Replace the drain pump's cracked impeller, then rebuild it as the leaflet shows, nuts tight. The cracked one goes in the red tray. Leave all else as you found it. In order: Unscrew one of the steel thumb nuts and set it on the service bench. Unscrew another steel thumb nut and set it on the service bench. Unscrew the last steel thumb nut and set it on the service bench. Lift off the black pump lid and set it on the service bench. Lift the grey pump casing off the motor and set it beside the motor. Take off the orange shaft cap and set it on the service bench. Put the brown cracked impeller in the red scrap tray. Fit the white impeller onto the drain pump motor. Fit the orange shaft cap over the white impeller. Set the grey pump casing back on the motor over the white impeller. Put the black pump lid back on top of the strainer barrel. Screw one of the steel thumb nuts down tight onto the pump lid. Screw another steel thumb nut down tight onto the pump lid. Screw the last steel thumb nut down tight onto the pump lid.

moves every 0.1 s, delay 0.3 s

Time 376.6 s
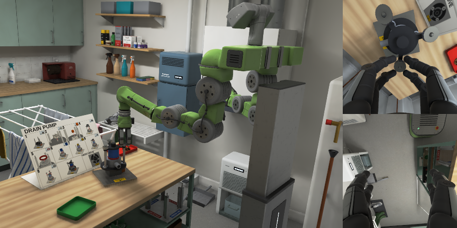C516 R577645724500600500430500428126t518426647i518574647m482574647r482426647e601601653 L445652624500600500456500590015t519515647i518485647m482485646r482515647e506602578

L500499499500448500500
L501499499500448500500
L501499499500448500500
L501500499500448500500
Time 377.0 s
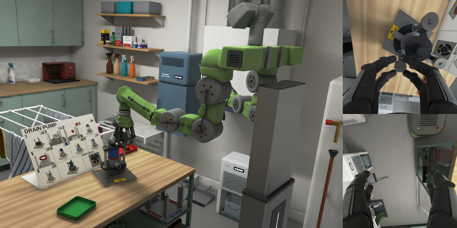C516 R577645724500600500430500428126t518426647i518574647m482574647r482426647e601601653 L445652624500600500406500533014t519515647i518485647m482485646r482515647e505607579

L501500499500448500500
L500499499500448500500
L500499499500448500500e498502502
L501500499500448499500
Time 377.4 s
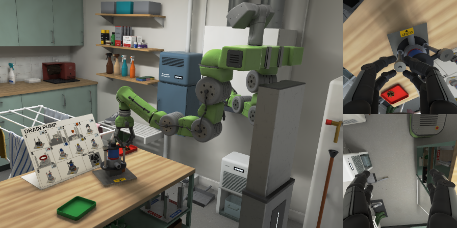C516 R577645724500600500430500428126t518426647i518574647m482574647r482426647e601601653 L445652624500600500410500457014t519515647i518485647m482485646r482515647e504611580

L501499499500448499500e498500501
L500499498500447500500e498500500
L500499498500447501500e499500500
L501500499500448500500e500501500
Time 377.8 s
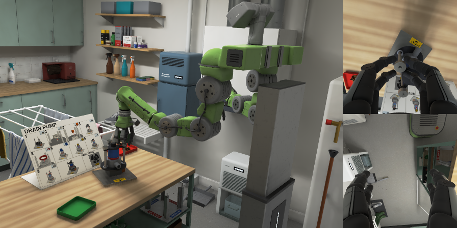C516 R577645724500600500430500428126t518426647i518574647m482574647r482426647e601601653 L445652624500600500466500406014t519515647i518485647m482485646r482515647e504612580

L501499500500448500500e499499501
L501499499500448500500
L501500499500448500500e499502501
Re499500501 L501500499500448500500e500498500
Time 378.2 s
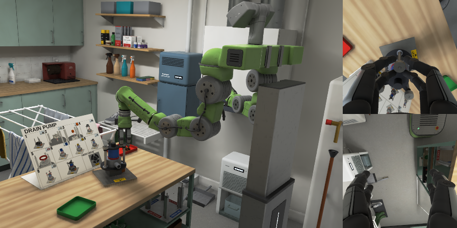C516 R577645724500600500430500428126t518426647i518574647m482574647r482426647e601601653 L445652624500600500543500410014t519515647i518485647m482485646r482515647e504612580

L501500499500448501500
L501500498500452501500
L501499499501469500500
L500499499
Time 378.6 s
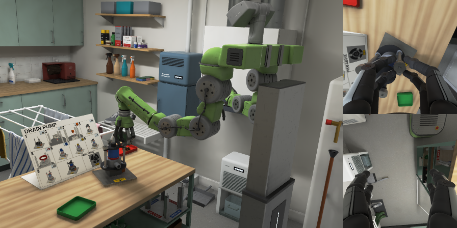C516 R577645724500600500430500428126t518426647i518574647m482574647r482426647e601600653 L445652624500600500594500465014t519515647i518485647m482485646r482515647e504613580

hold
hold
Lt500497500i500503500m500502500r500497500
Lt500495500i500505500m500504500r500495500
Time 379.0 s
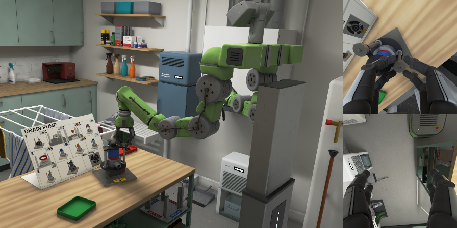C516 R577645724500600500430500428126t518426647i518574647m482574647r482426647e601601653 L445653624500600500600500502014t519515647i518485647m482485646r482515647e503615580

Lt500495500m500504500r500495500
Lt500495500i500505500m500505500r500494500
Lt500495500i500505500m500505500r500494500
Lt500495500i500506500m500505500r500494500
Lt500498500i500506499m500505500r500495499
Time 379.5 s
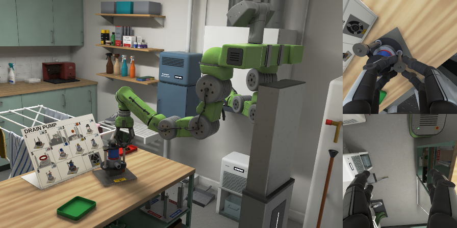C516 R577645724500600500430500428126t518426647i518574647m482574647r482426647e601601653 L445653624500600500600500502005t519510647i518489647m482489646r482510647e503615580

Lt500497498i500505497m500504498r500494497
Lt500493496i500510495m500510495r500489494
Lt500488494i500516491m500516491r500484491
L501499499500503500500
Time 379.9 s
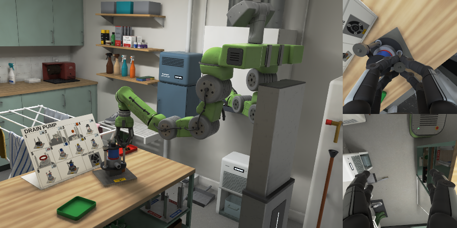C516 R577645724500600500430500428126t518426647i518574647m482574647r482426647e601601653 L445653624500600500600500502000t519507647i518492647m482492647r482507647e503615580

L501498499500521500500r500484492
L501498499500541500500i500515493
L501498499500550500500m500512494
L501498499500551500500
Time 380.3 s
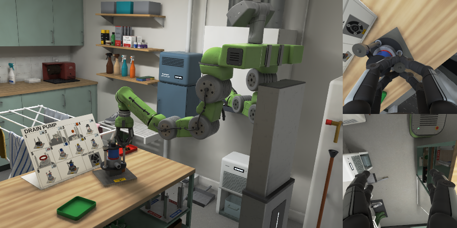C516 R577645724500600500430500428126t518426647i518574647m482574647r482426647e601600653 L445653624500600500599500489000t519504645i518495645m482496644r482502645e503614580

L501498499500552500500
L501498499501552500500i500514493
L501498499501551500500
L502498499500551500500t499492496
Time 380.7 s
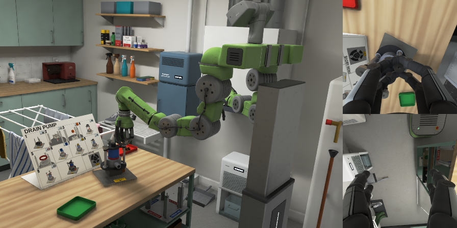C516 R577645724500600500430500428126t518426647i518574647m482574647r482426647e601600653 L444653624500600500571499430000t520502645i518496645m482496645r482502645e504611580

L502498499500552500500
L502498499500552500500m500513494
L502499499500552500500
L502498499500552500500
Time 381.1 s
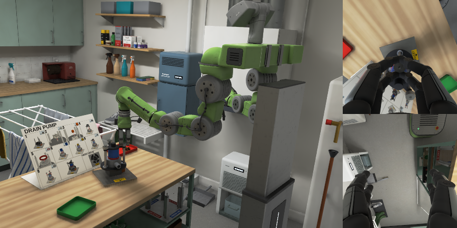C516 R577645724500600500430500428126t518426647i518574647m482574647r482426647e601600653 L444653624500600500502500400000t520502645i518496646m482496645r482502645e505608579

L502498499500551500500r500486493
L501499499500552500500
L501499498500552500500
L501498498500552500500
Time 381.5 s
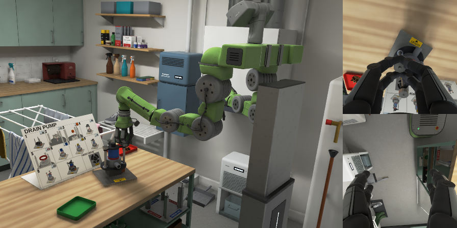C516 R577645724500600500430500428126t518426647i518574647m482574647r482426647e601600653 L444653624500600500431500427000t520502645i518496646m482497645r482503645e505604579

L501499498500551500500
L501499498501552500500r500485492
L501499498500552500500
L501499499500552500500
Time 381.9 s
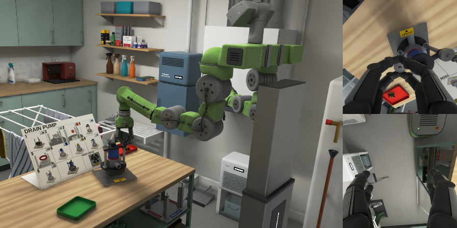C516 R577645724500600500430500428126t518426647i518574647m482574647r482426647e601601653 L445653624500600500400500496000t520502645i518496646m482497645r482503646e506601578

L501499499500552500500e499499501
L501499499500548500500
L501498499500530500500
Lt499495498i500513494m500509496r500485493
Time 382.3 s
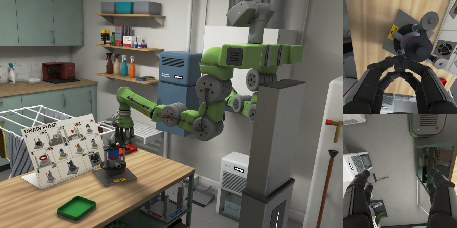C516 R577645724500600500430500428126t518426647i518574647m482574647r482426647e601601653 L445653624500600500426500567000t520502645i518496646m482497645r482504646e506598578

L501499499t499495497m500510495r500484492
Lt499494497i500516492m500511494r500482491
L501499499500504501500
L501499499500524500500e499502501
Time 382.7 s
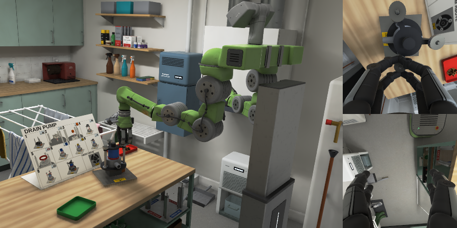C516 R577645724500600500430500428126t518426647i518574647m482574647r482426647e601601653 L445653624500600500454501589000t520500644i518494646m482498645r482506647e506598578

L501499499500545500500i500517491e498502501
L501500499501554500500m500512494
L500500500501552500500
L501500500500533500500r500480490
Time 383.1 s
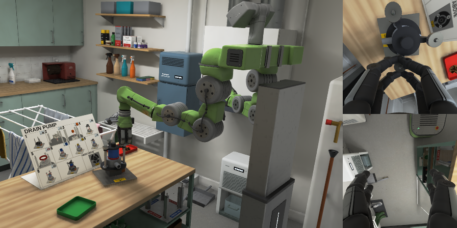C516 R577645724500600500430500428126t518426647i518574647m482574647r482426647e601601653 L445653624500600499476501597000t520500644i518492647m482497644r482507647e506598578

L501499501500513500500
Lt498496498e499511501
hold
hold
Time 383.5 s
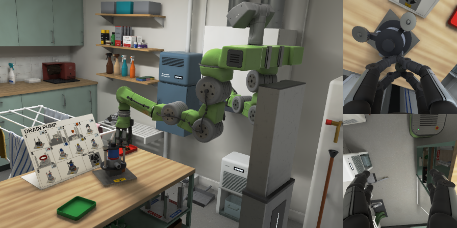C516 R577645724500600500430500428126t518426647i518574647m482574647r482426647e601601653 L444653624500600500536500593000t520498643i518489648m482498644r482505647e506596578

L502500501500523500500e499500501
Re500499501 L502499501500542500500e499503501
L502500501500532500500
L503500501500512500500
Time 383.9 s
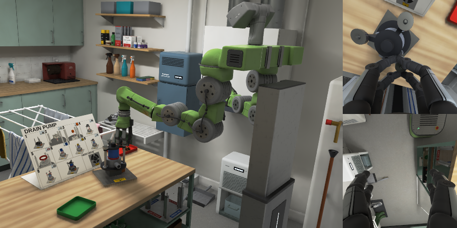C516 R577645724500600500430500428126t518426647i518574647m482574647r482426647e601601653 L444653624500600500539500592000t520498643i518489648m482498644r482505647e506598578

hold
hold
L501500499500523500500
L501500499500542500500
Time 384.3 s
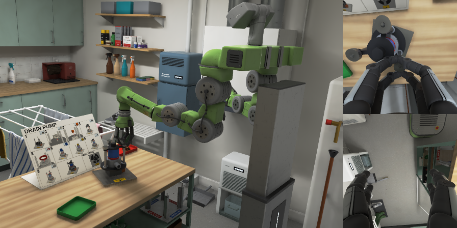C516 R577645724500600500430500428126t518426647i518574647m482574647r482426647e601601653 L445653624500600500570500571000t520499643i518492647m482498644r482506647e506598578

Re499499501 L501499500501532500500e499500501
L502499500
L502499500500502500500
hold
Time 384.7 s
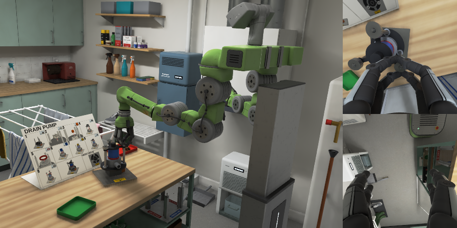C516 R577645724500600500430500428126t518426647i518574647m482574647r482426647e601601653 L444653624500600500592500539000t520497642i518490648m482499644r482508648e506597578

Lt499498499m500509495
L502499500500501500500t499509503i500510495m500498500r500492495
Lt499530506i500486499m500475504r500516499
Lt499542505i500470499m500461503r500533499
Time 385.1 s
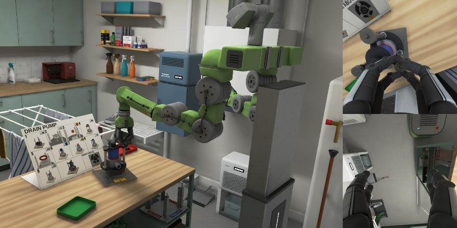C516 R577645724500600500430500428126t518426647i518574647m482574647r482426647e601601653 L444653624500600500593500537000t520497642i518489648m482499644r482508648e506598578

Lt499542504i500469499m500464501r500537499
Lt499523499m500478499r500525499
Lt499508499i500485499r500510499
Li500486499r500502500
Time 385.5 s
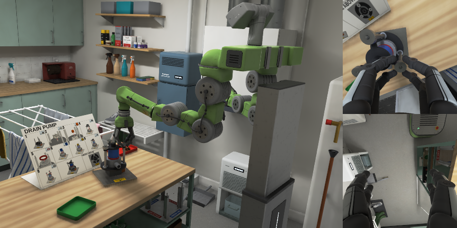C516 R577645724500600500430500428126t518426647i518574647m482574647r482426647e601601653 L445652625500600500593500536050t519535648i518470647m482466648r482534648e506598578

L498500497i500487499
L498494496500498500500i500486499
L498487496500497500500i500486500
Re499499501 L500478498500492500500i500487500e497495502
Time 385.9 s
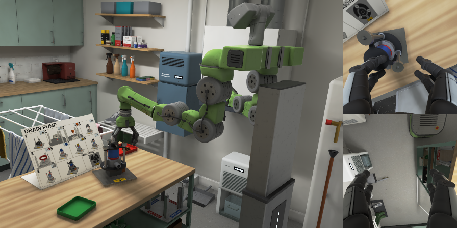C516 R577645724500600500430500429126t518426647i518574647m482574647r482426647e601601653 L445652625500600500594500535065t518543647i518463646m482457646r482543647e506597578

L503470500500485500500i500488500e498493504
L512471508500479500500i500499500
L520474515500475500500i500506501
L529480523500470500500i500508501
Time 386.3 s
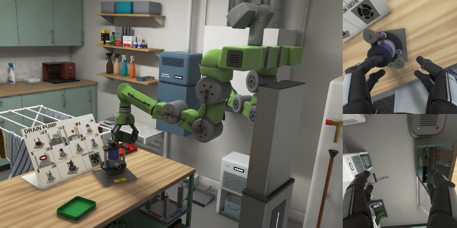C516 R577645724500600500430500428126t518426647i518574647m482574647r482426647e601600653 L445645625500600500590500543077t518543647i518450646m482457646r482543647e506595579

L535485529500467499500
L536490530500466499500
L534494528500468500500i500502500
L528497522500475500500
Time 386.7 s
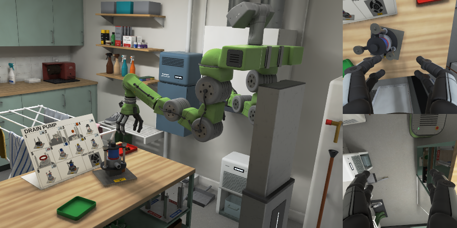C516 R577645724500600500430500428126t518426647i518574647m482574647r482426647e601600653 L455636633500600500566500575073t518543647i518455647m482457646r482543647e510593582

Re499504502 L520499515500482499500e503501506
Re499503502 L511499507500490499500e502500505
hold
L500499498501500500500
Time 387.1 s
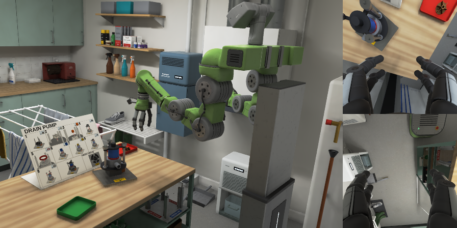C516 R577645724500600500430500428126t518426647i518574647m482574647r482426647e601601653 L468633644500600500530500596070t518543647i518457647m482457646r482543647e514595587

hold
hold
hold
hold
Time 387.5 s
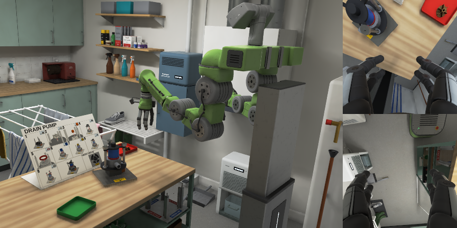C516 R577645724500600500430500428126t518426647i518574647m482574647r482426647e601601653 L470633645500600500524500597070t518543647i518457647m482457646r482543647e515595587

hold
hold
hold
hold
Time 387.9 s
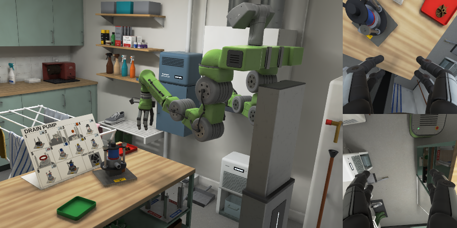C516 R577645724500600500430500428126t518426647i518574647m482574647r482426647e601601653 L470633645500600500524500597070t518543647i518457647m482457646r482543647e515595587

hold
hold
hold
hold
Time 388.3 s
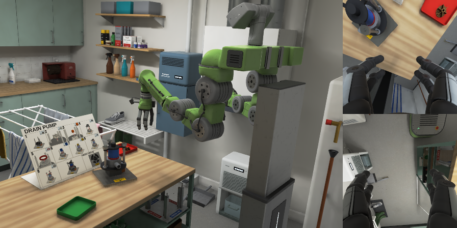C516 R577645724500600500430500428126t518426647i518574647m482574647r482426647e601601653 L470633645500600500524500597070t518543647i518457647m482457646r482543647e515595587

done
